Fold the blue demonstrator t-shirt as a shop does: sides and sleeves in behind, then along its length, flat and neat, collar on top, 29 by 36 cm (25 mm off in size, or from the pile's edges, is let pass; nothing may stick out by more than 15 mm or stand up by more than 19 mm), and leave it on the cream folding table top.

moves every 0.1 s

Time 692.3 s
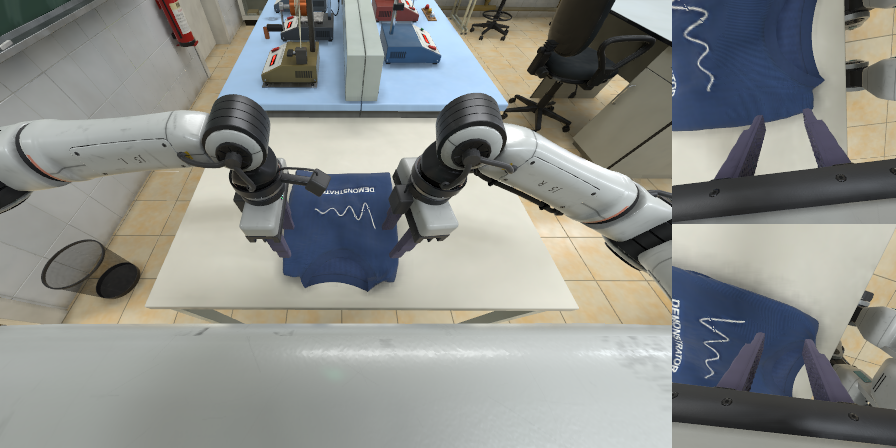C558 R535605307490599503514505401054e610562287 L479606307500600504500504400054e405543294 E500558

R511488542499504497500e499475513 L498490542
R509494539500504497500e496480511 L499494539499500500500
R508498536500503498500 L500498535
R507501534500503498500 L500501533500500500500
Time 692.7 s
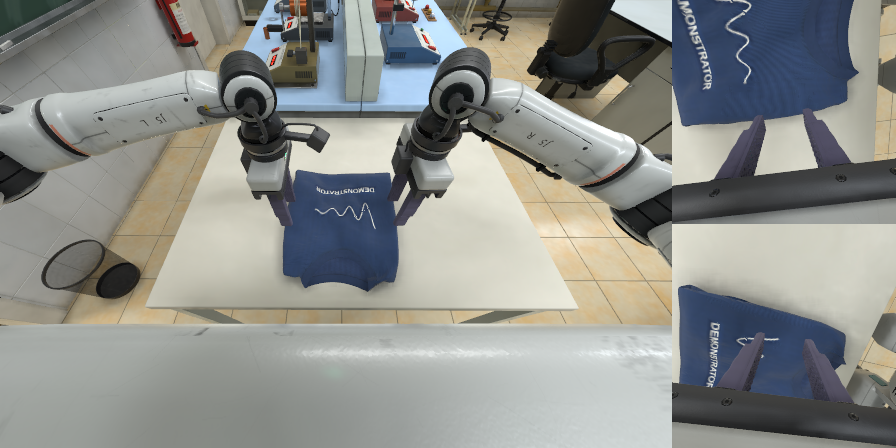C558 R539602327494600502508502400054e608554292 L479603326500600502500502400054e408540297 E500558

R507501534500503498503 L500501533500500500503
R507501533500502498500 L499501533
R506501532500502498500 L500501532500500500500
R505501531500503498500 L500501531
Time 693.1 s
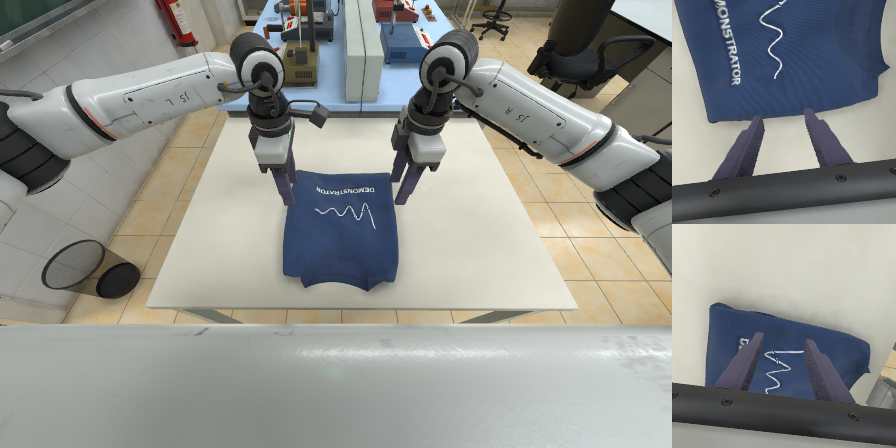C558 R542603341497600500504500400057e603552296 L479604341500600501500501400057e414540300 E500558

R505501530500503498500 L500501531500500500500
R505502529500503498500 L500502530
R505502527500503499500 L500502527500500500500
R503501517501502499500 L500501517
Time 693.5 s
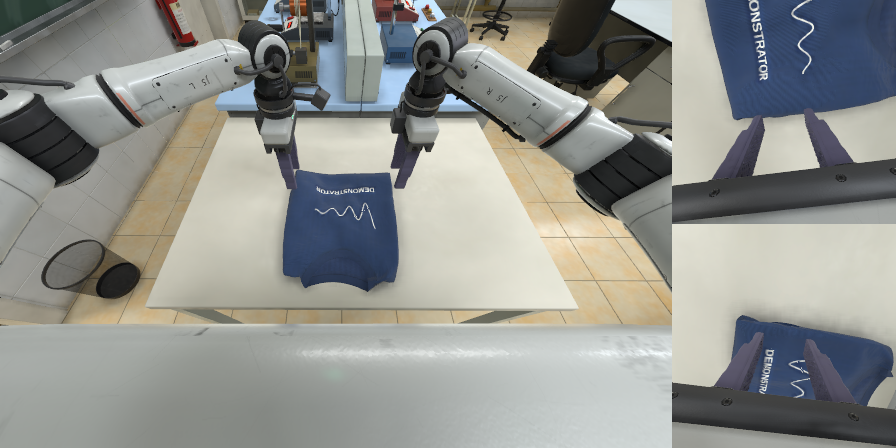C558 R544603353500600499500499400057e596549300 L478605353500600499500499400057e422539303 E500558

hold
R500499500501500500500
hold
R500501502 L500501502
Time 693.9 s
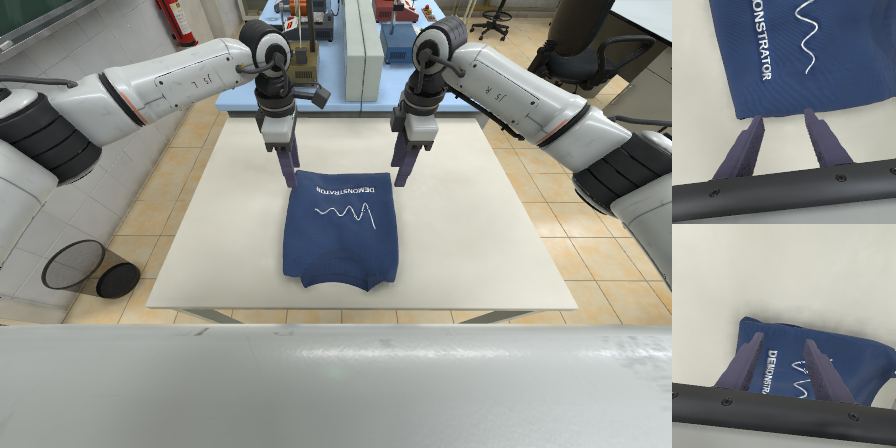C558 R544603353500600500500500400057e595549300 L478604353500600500500500400057e423539303 E500558

R499507510 L499506510
R498514519 L498512518
R498518522 L498516521
R499519520 L498517520
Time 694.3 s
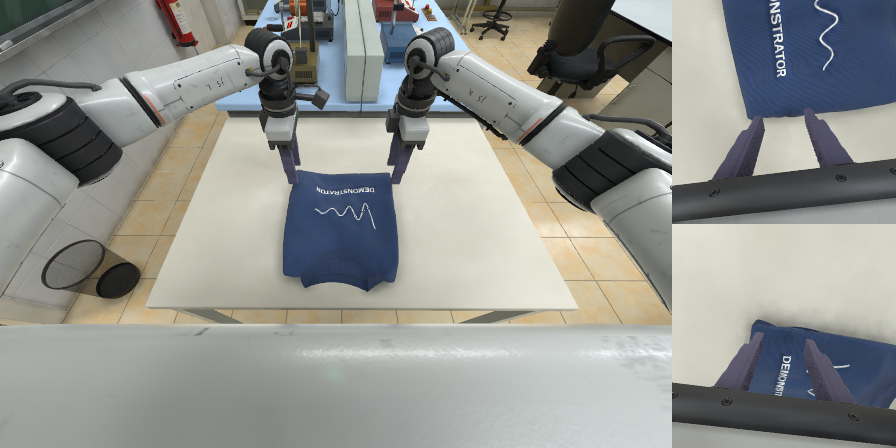C558 R543609361500600500500500400057e590549302 L478610361500600500500500400057e427541304 E500558

R500519517 L498518517
R500520514 L499519513
R499524508 L500523508
R499527502 L500527503
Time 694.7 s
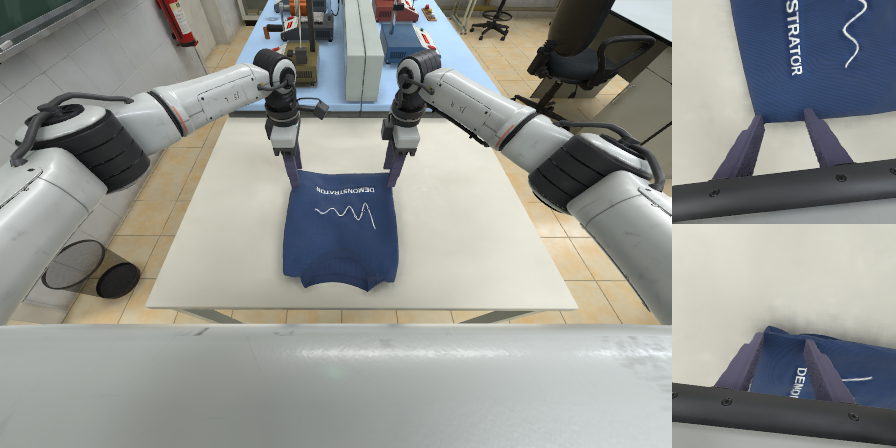C558 R543619366500600500500500400057e584552303 L477619366500600500500500400057e433544305 E500558

R500527500 L500527500
R500523500 L500523500
R500515500 L500514500
hold
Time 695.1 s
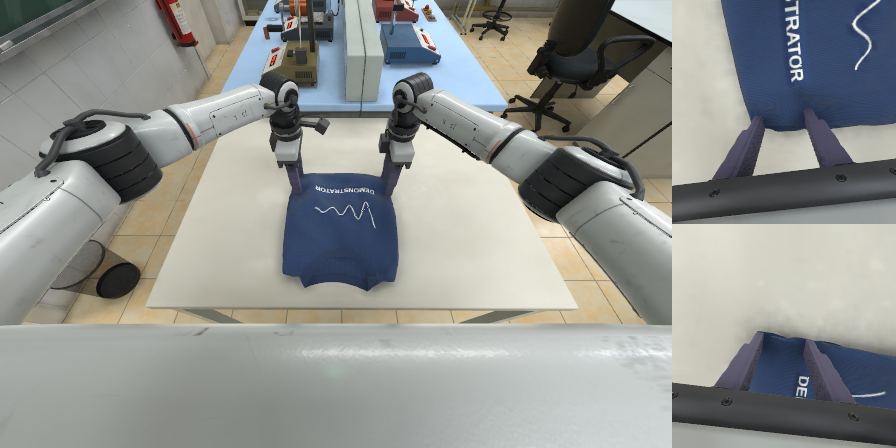C558 R543627366500600500500500400057e583556302 L477627366500600500500500400057e435549305 E500558

L499503500
R500501500 L499502500
R500492500 L499492500
R500480500 L499481500
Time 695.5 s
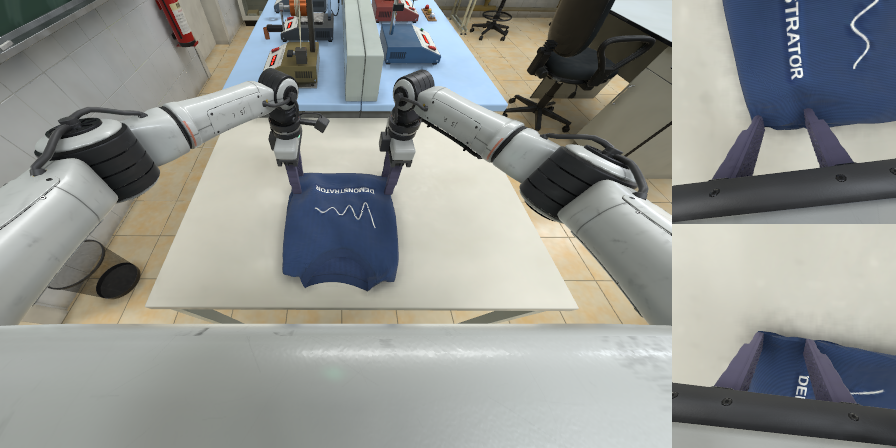C558 R543625366500600500500500400057e583555302 L477624366500600500500500400057e434548304 E500558

R500473500 L500475500
R500474497 L500474497
R500484483 L498483483
R500495472 L497495471
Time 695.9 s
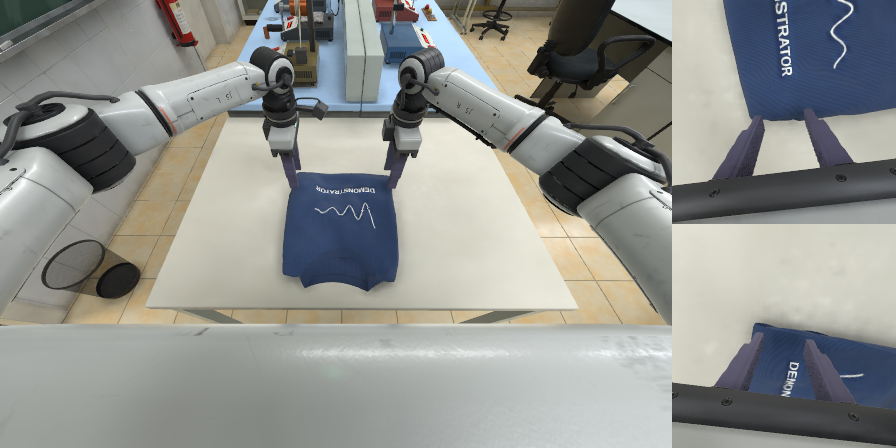C558 R543616361500600501500501400057e587552302 L477616361500600501500501400057e429544304 E500558

R501510478 L498510478
R500521492 L500521492
R500528500 L500527500
R500526500 L500526501
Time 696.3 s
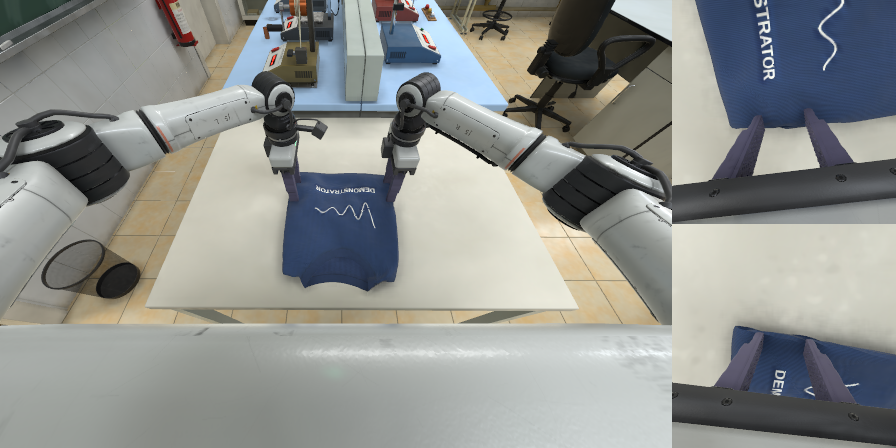C558 R543625357500600500500500400057e591557299 L476625357500600500500500400057e425548302 E500558

R500516500 L500516500
L500506500
hold
R500501500 L500501500
R500493500 L500493500
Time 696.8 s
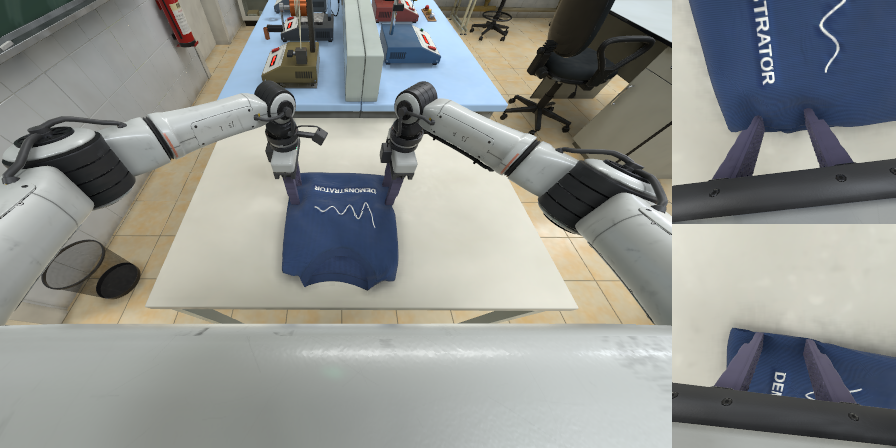C558 R543627358500600500500500400057e591558299 L476627357500600500500500400057e426549302 E500558

R501482500 L500483500
R500474500 L500474500
R500471499 L500470499
R501470497 L501471497
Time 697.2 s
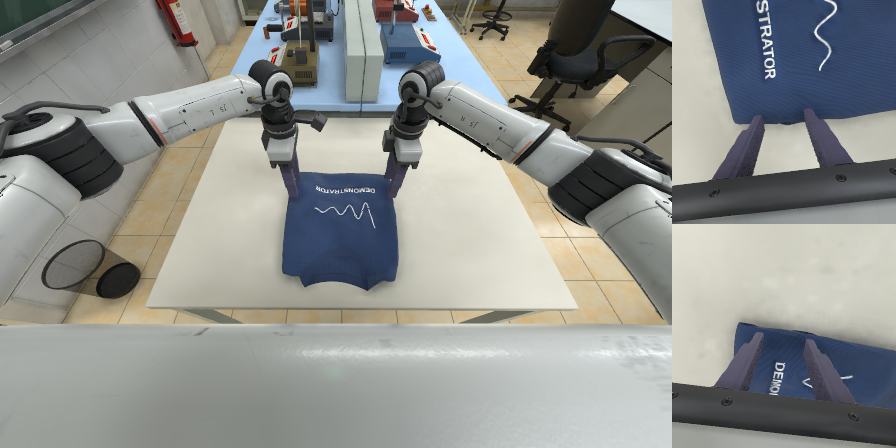C558 R543617357500600500500500400057e592554300 L476617357500600500500500400057e424545303 E500558

R501471494 L503474494
R501471491 L504474492
R502473491 L504476491
R502484494 L503485494
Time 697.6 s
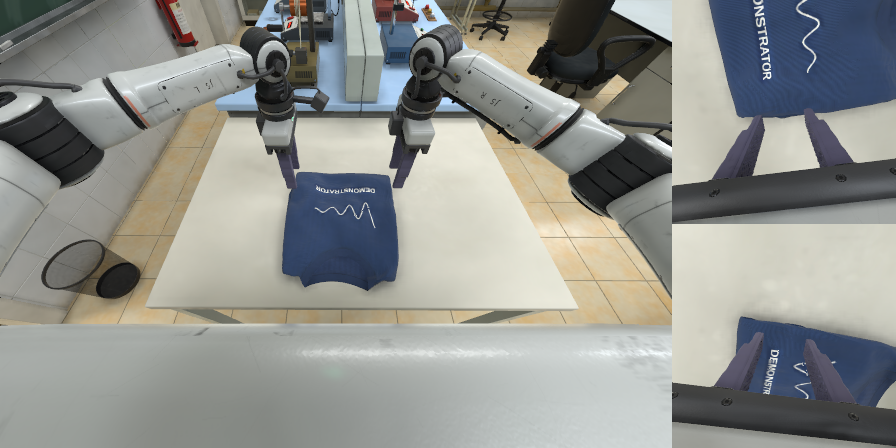C558 R544604354500600501500501400057e595549300 L478606354500600501500501400057e422540303 E500558

R501495498
R500500500 L500500500
hold
R501499499500500500512 L501502501
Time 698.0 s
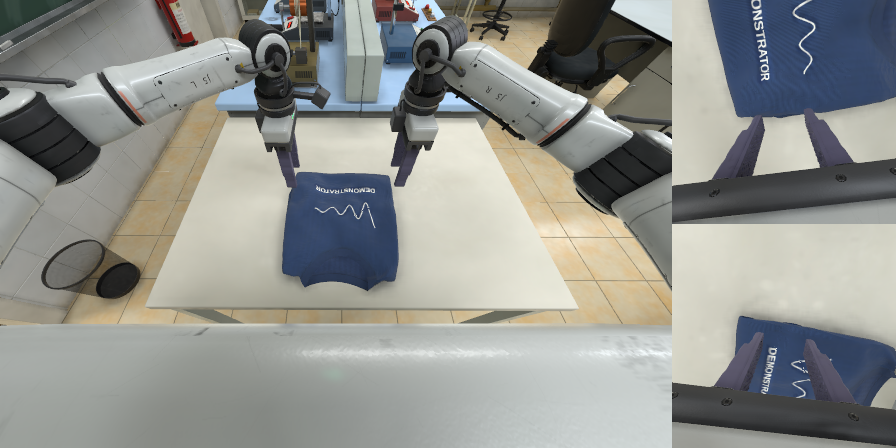C558 R544603353500600500500500400057e595549300 L478604353500600500500500400057e422539303 E500558

R506495496 L506511503
R512491493500500500524 L511522505
R515488492 L512527505
R516488491500500500522 L509527505
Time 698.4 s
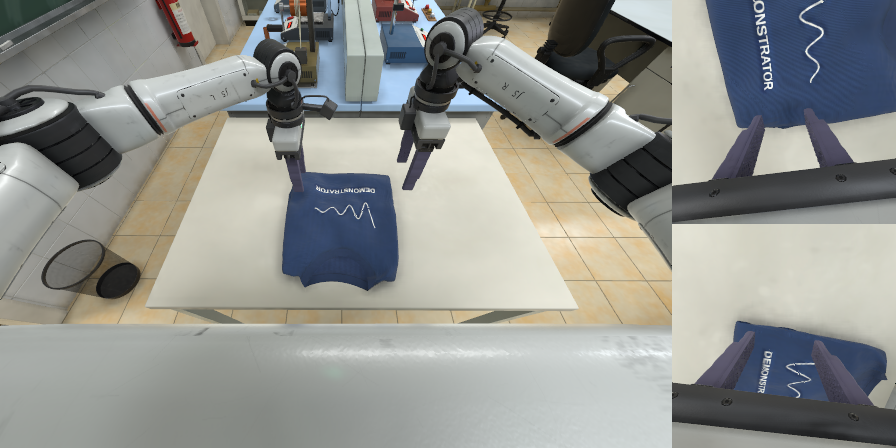C558 R548600351500600500500500400081e600548298 L482612355500600500500500400057e427543304 E500558

R515488491e517490493 L505527503
R515489491499500500512e516486494 L502527501
R515489492 L500525500
R514489492500500500511e513492493 L500521500
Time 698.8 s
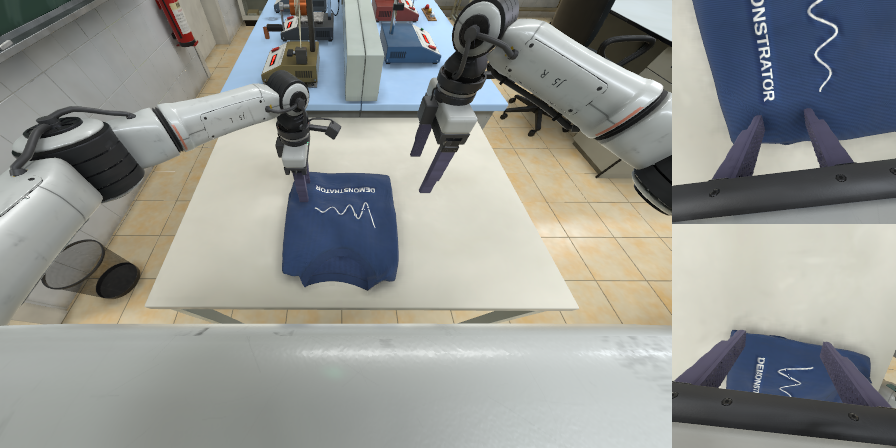C558 R555594347500600500500500400105e607543295 L483624356500600500500500400057e430548304 E500558

R512489493500500500500e512492493 L500513500
R511491493499500500512e510493494
R510493494e508495495 L500503500
R509494496e508493495 L500501500
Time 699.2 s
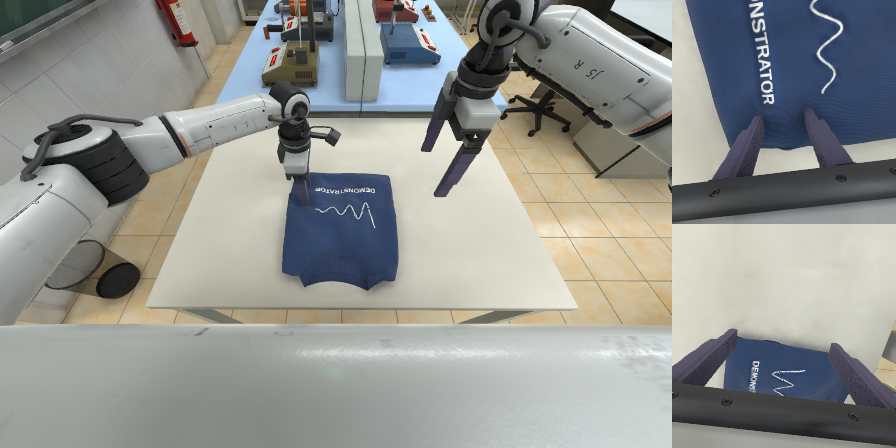C558 R560591344500600500500500400128e612540293 L483627356500600500500500400057e430549304 E500558

L500493500
R502499499 L500483500
R500500500 L500477500
L499476496
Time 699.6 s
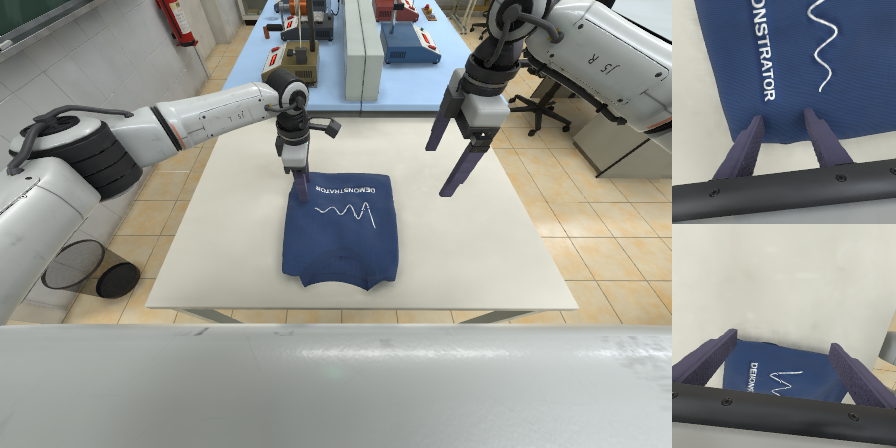C558 R561589343500600500500500400128e613539292 L483620356500600500500500400057e429546304 E500558

L493484478
L486494458
L482499448
L483502450
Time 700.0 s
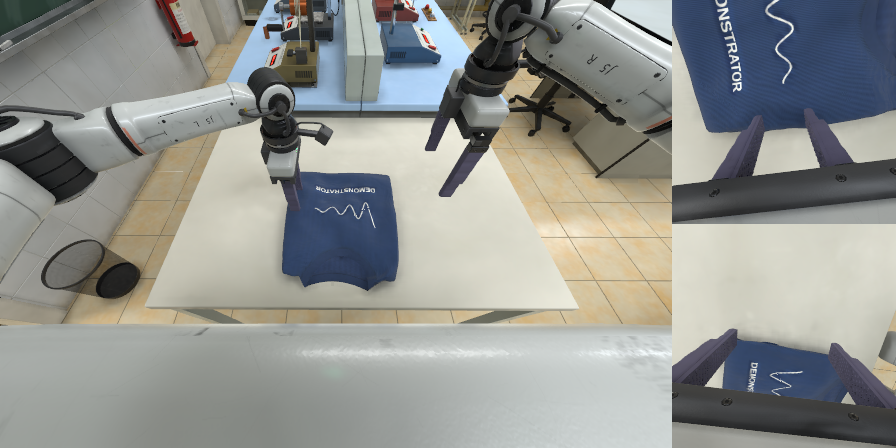C558 R561589343500600500500500400128e613539292 L479616341500600501500501400057e415545299 E500558

L490511469
L497521489
L500526499
L501524500
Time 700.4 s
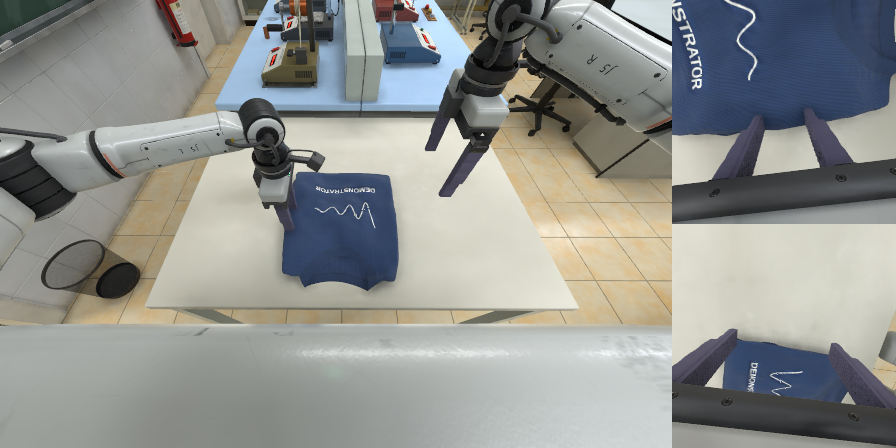C558 R561589343500600500500500400128e613539292 L476623333500600500500500400057e410549296 E500558

L500515500
hold
L499502500
L500501500
L500492500
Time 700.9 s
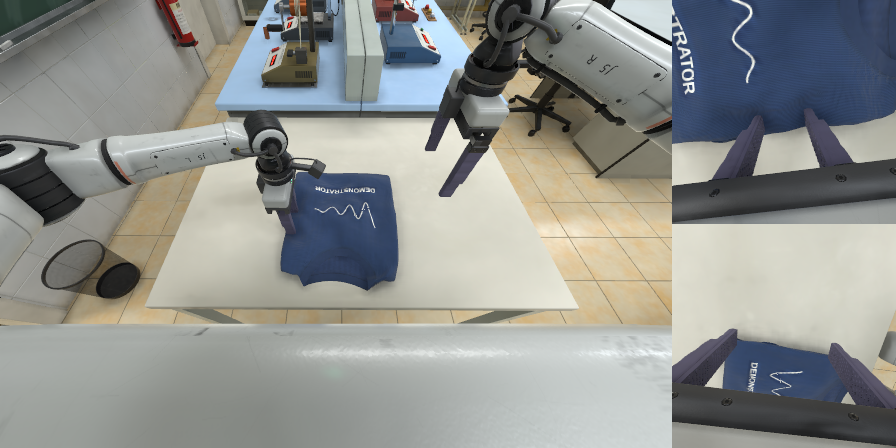C558 R561589343500600500500500400128e613539292 L476627333500600500500500400057e411551296 E500558

L499482500
L499476500
L500476497
L500484483
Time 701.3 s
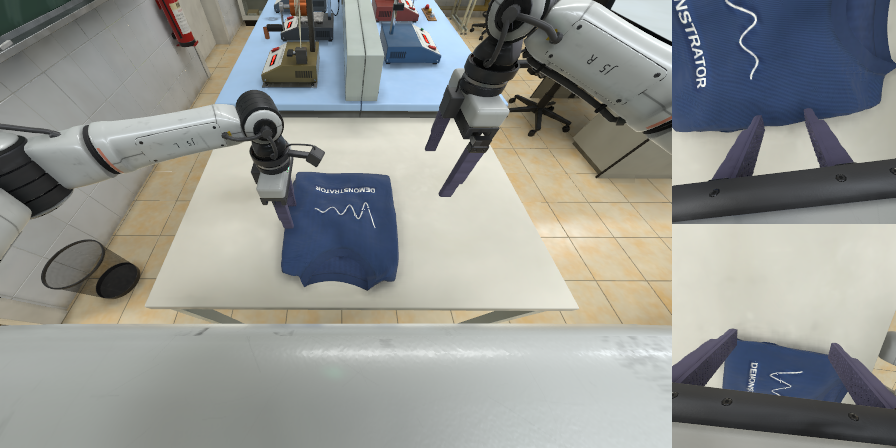C558 R561589343500600500500500400128e613539292 L476618332500600500500500400057e410547297 E500558

L500495472
L500509478
L500520492
L500525500
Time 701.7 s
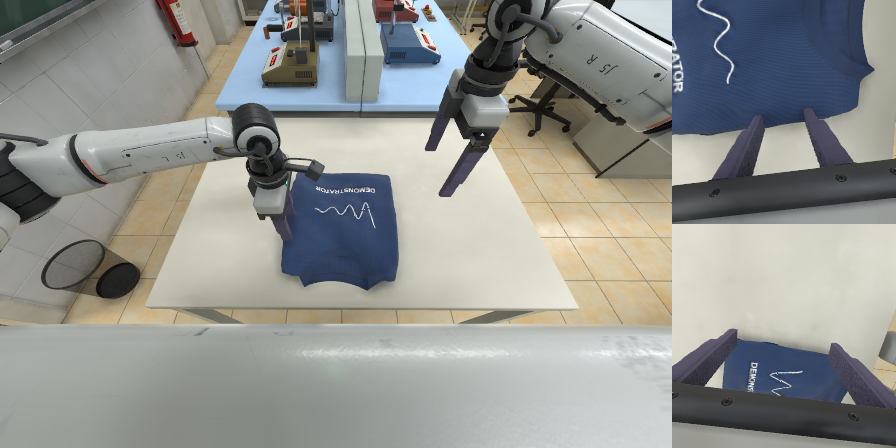C558 R561589343500600500500500400128e613539292 L476620324500600501500501400057e407548295 E500558

L500524500
L500515500
L500506500
hold
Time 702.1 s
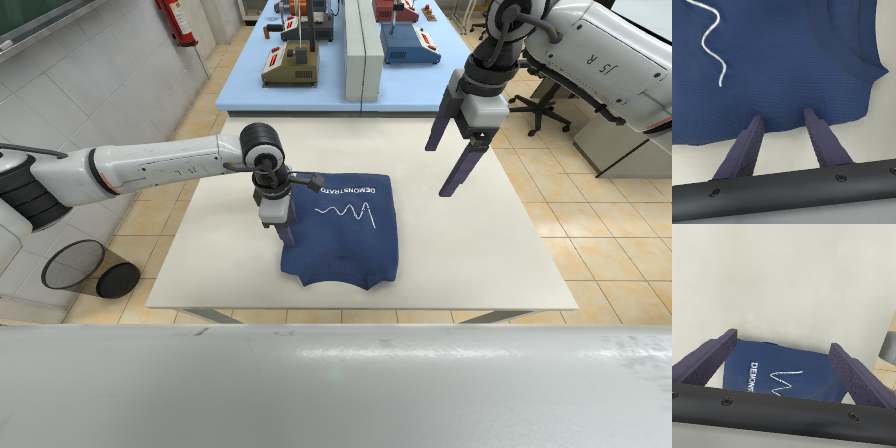C558 R561589343500600500500500400128e613539292 L476627324500600500500500400057e408551294 E500558

L500500500
L500493500
L500484500
L500476500
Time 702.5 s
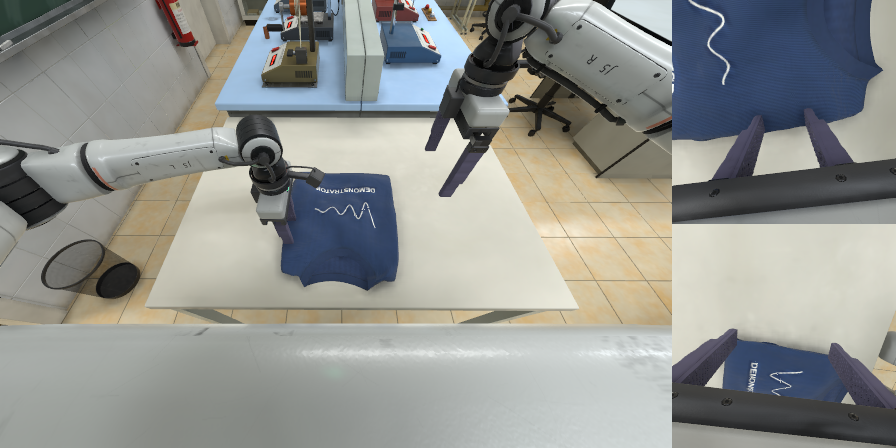C558 R561589343500600500500500400128e613539292 L476622324500600500500500400057e407550294 E500558

L500474500
L500483501
hold
hold
hold
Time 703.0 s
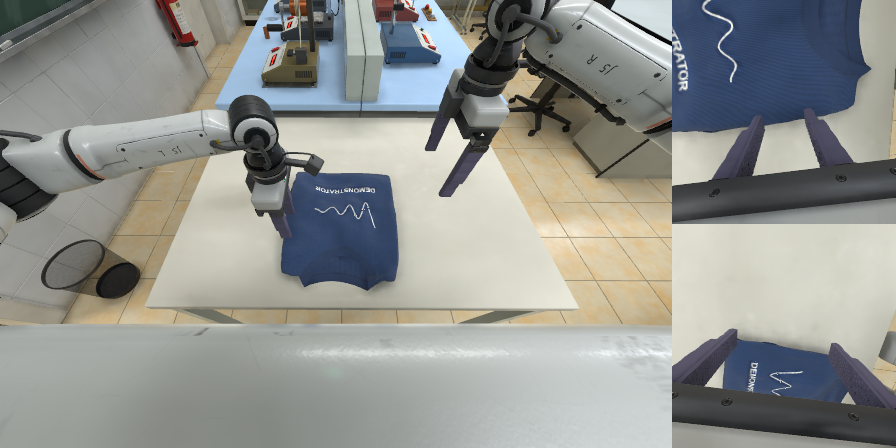C558 R561589343500600500500500400128e613539292 L476616324500600500500500400057e407547295 E500558

L498487506500500500520
L496475512500500500539
L495471515
L495474515500500500540
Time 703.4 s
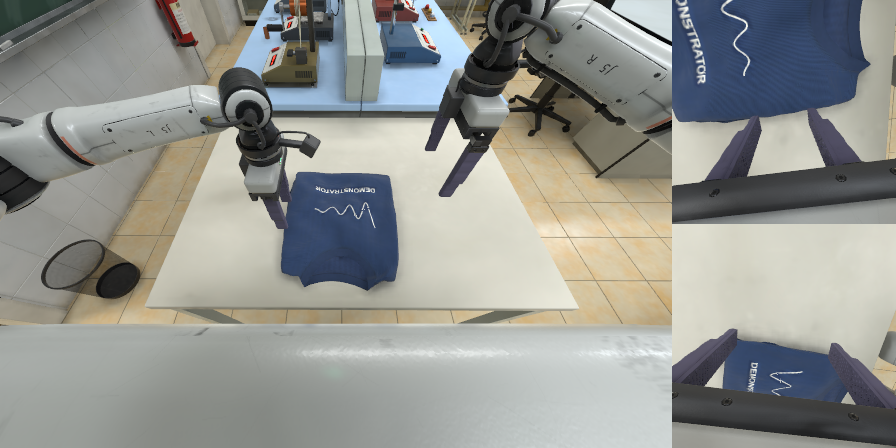C558 R561589343500600500500500400128e613539292 L475608329500600500500500400077e407543296 E500558

L495480515500500501530
L496485515500500500521
L496487515
L497488515500500500510
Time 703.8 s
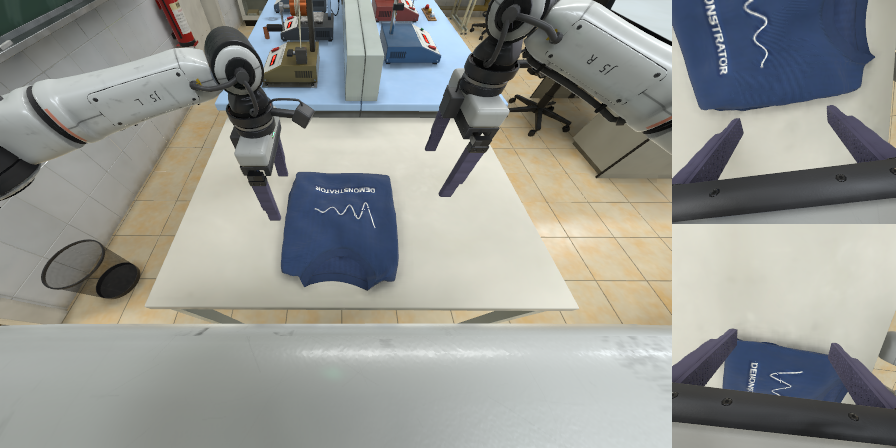C558 R561589343500600500500500400128e613539292 L473600335500600500500500400118e408539297 E500558

L497490515
L497492514
L498495509
hold
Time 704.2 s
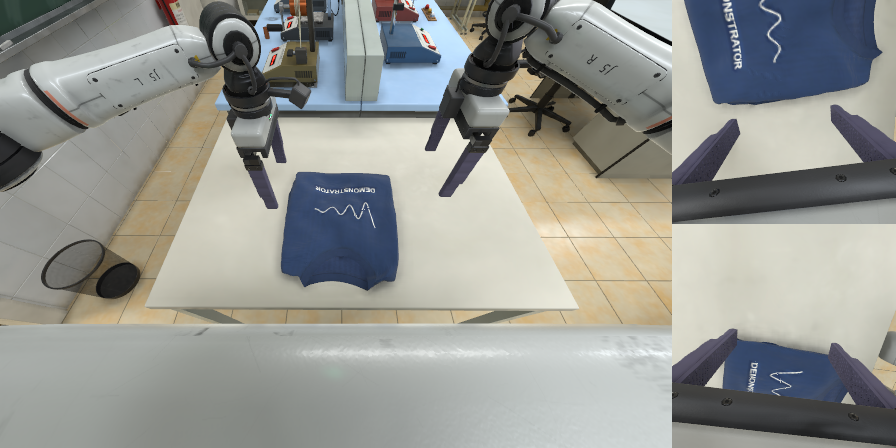C558 R561589343500600500500500400128e613539292 L471597341500600500500500400128e410537298 E500558

hold
hold
R505496496 L489494496
R510492492e511491492 L478487493
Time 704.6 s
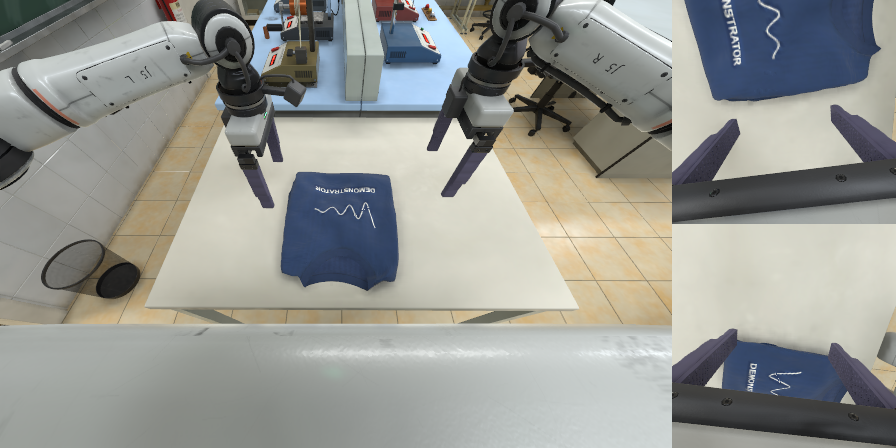C558 R563588342500600500500500400128e614539291 L468595340500600500500500400128e408536297 E500558

R511490490e513487490 L474483491
R511491491e511491491 L475484490
R511491491500500500500e511493491 L475485491
R512491491e510496491 L475485491e482493488
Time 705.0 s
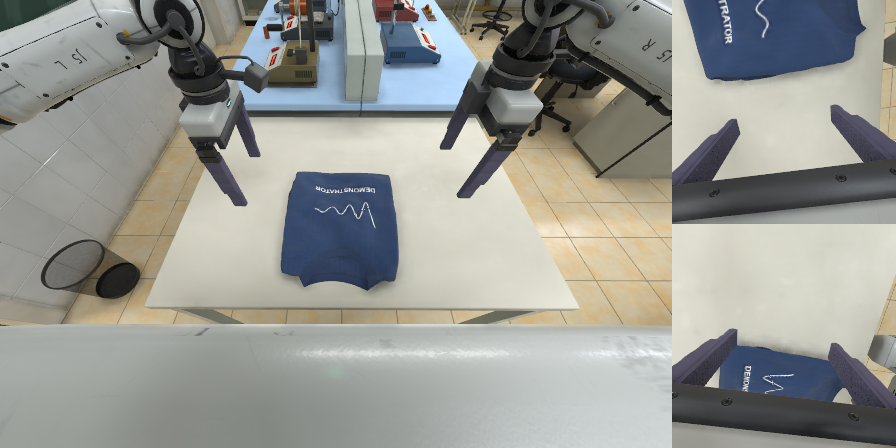C558 R568583338500600500500500400128e619533287 L457587336500600500500500400128e399533291 E500558

R511490491 L475483491
R511491491 L475483491
R511492490e510493491 L475485491
R511492492e510488490 L477486492e492496491
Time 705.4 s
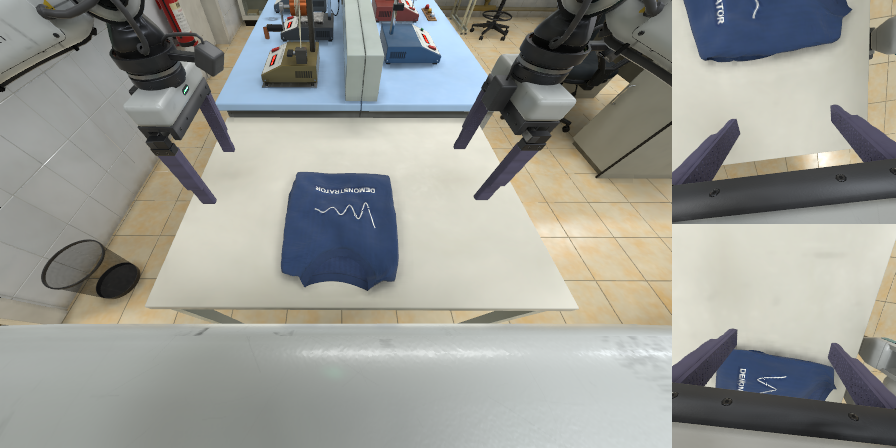C558 R573580334500600500500500400128e623533283 L446581332500600501500501400128e391530284 E500558

R507495495 L486491495e492498492
Re501497498 L495498498e497498497
hold
hold
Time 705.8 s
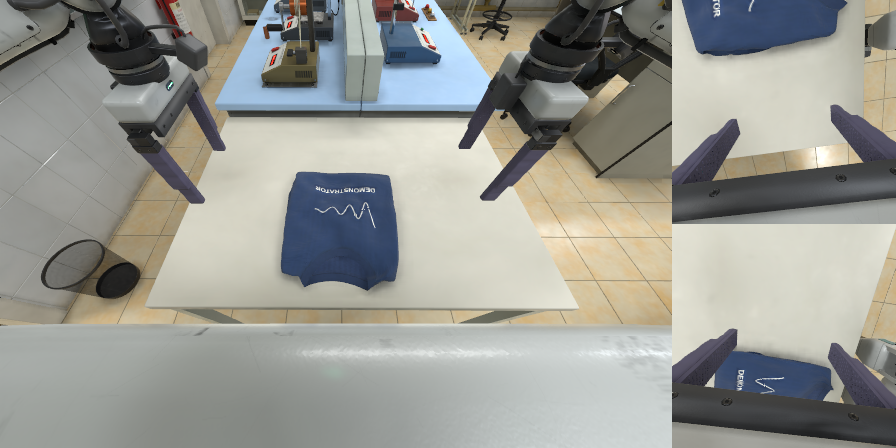C558 R574579333500600500500500400128e625530281 L444579331500600500500500400128e389530282 E500558

hold
hold
hold
hold
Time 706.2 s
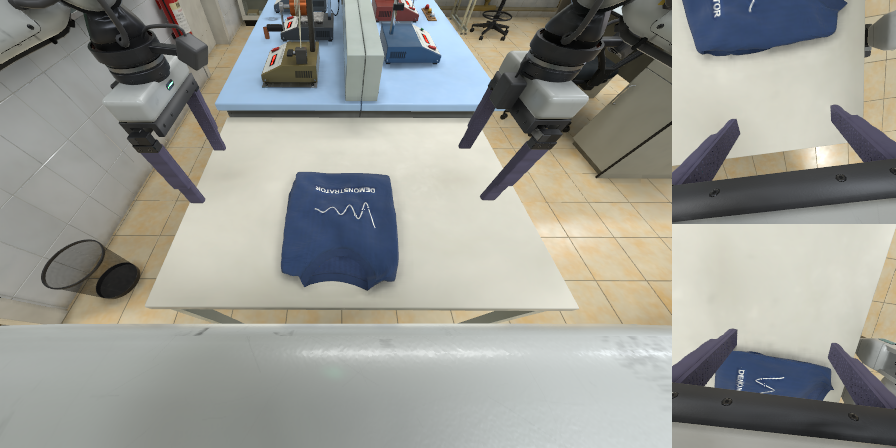C558 R574579333500600500500500400128e625530281 L444579331500600500500500400128e389530282 E500558

hold
hold
hold
hold
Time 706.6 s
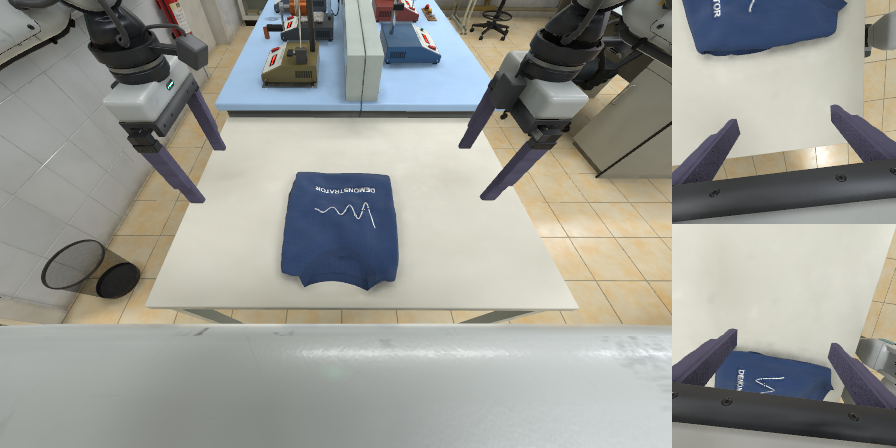C558 R574579333500600500500500400128e625530281 L444579331500600500500500400128e389530282 E500558

done
